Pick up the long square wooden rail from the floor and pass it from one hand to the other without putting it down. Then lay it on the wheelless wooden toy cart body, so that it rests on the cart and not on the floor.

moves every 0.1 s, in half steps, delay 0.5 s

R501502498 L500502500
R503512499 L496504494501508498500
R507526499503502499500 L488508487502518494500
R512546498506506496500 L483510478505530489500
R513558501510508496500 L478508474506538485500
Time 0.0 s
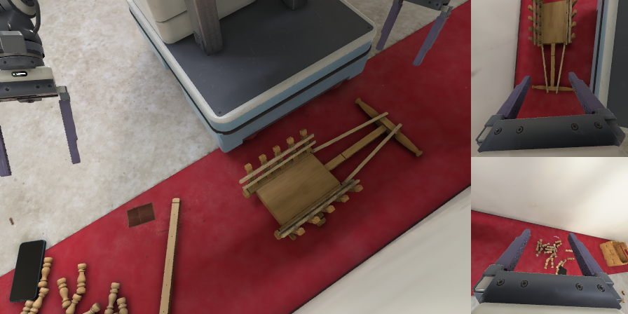C563 R415597296512551415415460465080e409492350 L577639376476588459435517574080e625523376

R514570502511510494500 L475506471506542481500
R514576503514512493500 L475504466506544481500
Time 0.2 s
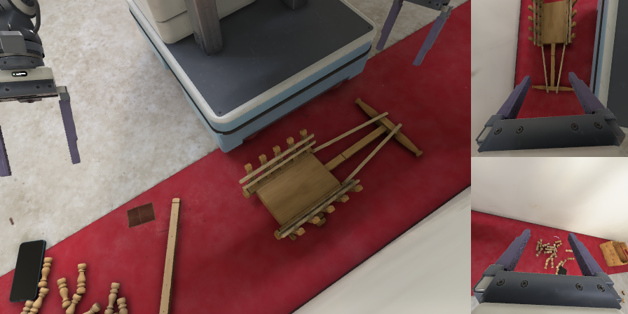C563 R415597296512551415415460465080e409492350 L577639376476588459435517574080e625523376

R516582504514514493500 L473506465504544480500
R516582504514514493500 L474504463504544480500
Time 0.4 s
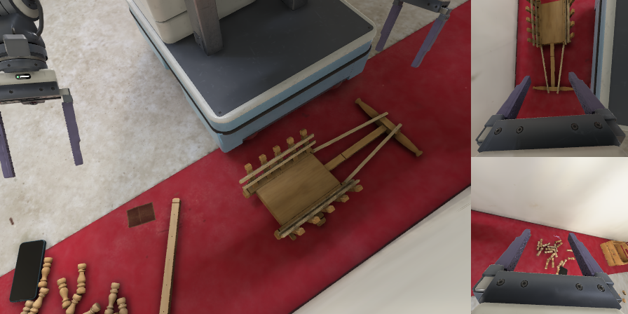C563 R416600296512551415415461465080e409493350 L576639374476589461440518578080e624523374

R516582504514514493500 L471506465502544479500
R515582506514512493500 L471504460502544479500
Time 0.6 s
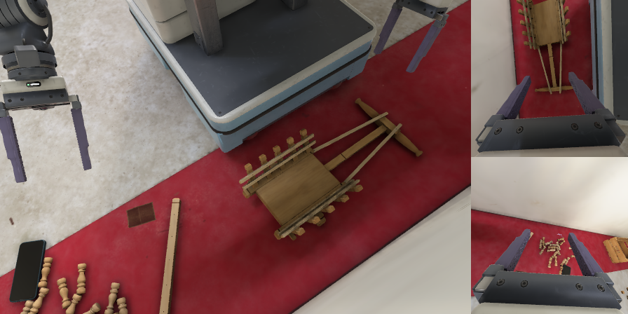C563 R417604296510554416413463466080e408496348 L574640372475591465450519584080e618521367

R517582505514512493500 L468504457503542477500
R516582504514512493500 L466504451501542477500
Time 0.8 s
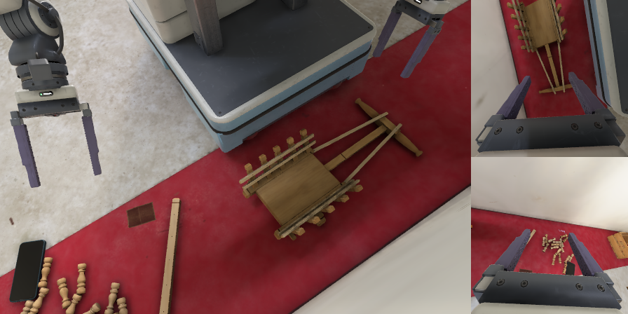C563 R418611296509557418411467468080e408501346 L571640369477592470462520590080e610519360

R517582505515514491500 L461504447502542475500
R515584506515514491500 L457506441500540474500
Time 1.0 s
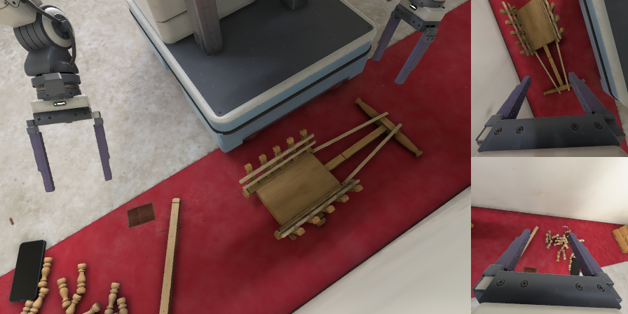C563 R420618297507559420409470470080e407506344 L569640366479594474476521595080e601516355

R517584507514514493500 L449504434500540474500
R517582507514512493500 L440506424498538473500
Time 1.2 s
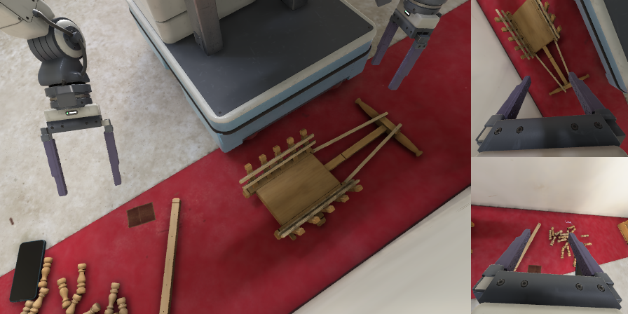C563 R421624297505562422408473472080e407511342 L567641363481595477490522597080e592514351

R517582505514512493500 L430504413498534473500
R516582504516512493500 L417504406499528476500
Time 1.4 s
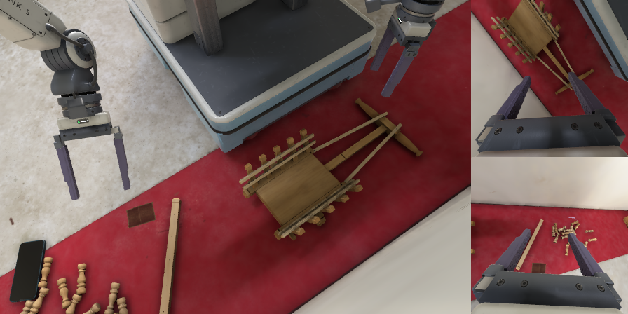C563 R422631297504565424406476475080e408517339 L564641359486597479503522598080e582511347

R515582506516512493500 L408504402502520486500
R515580506514514493500 L401504404504510495500
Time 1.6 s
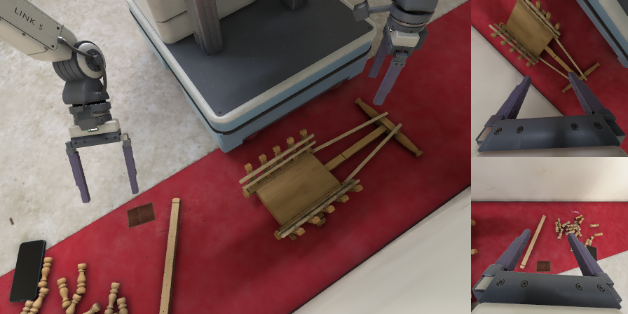C563 R423638298503568427405480478080e409522337 L560641354491598481517521596080e571509345

R513568505511512494500 L414504420506502502500
R512548503509508495500 L438504446504498506500
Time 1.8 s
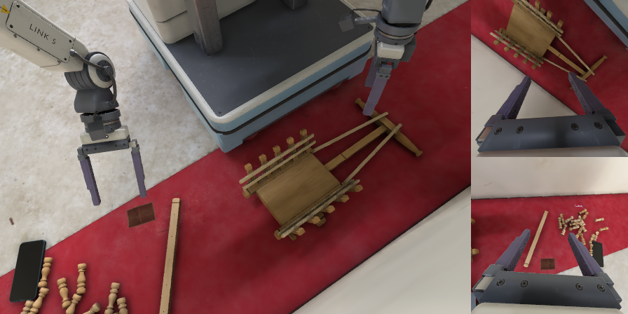C563 R425645299502571430403483481080e410527335 L555641347497598481529519594080e560508345

R506530502505504498500 L459504468504498506500
R506522502504502500500 L474504479502496505500
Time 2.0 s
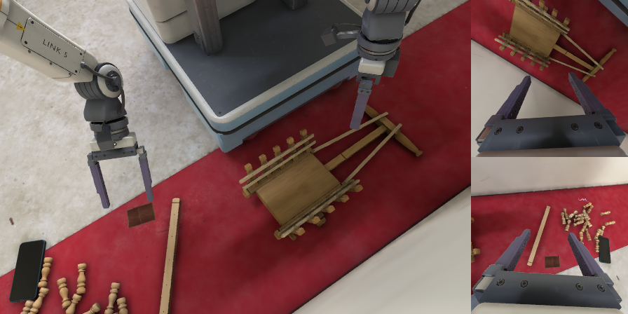C563 R426652299501574433402486483080e412532333 L548641339502598481538517591080e548506346

R504518502503502499500 L475502481501496507500
R504518500503502499500 L477502482501496507500
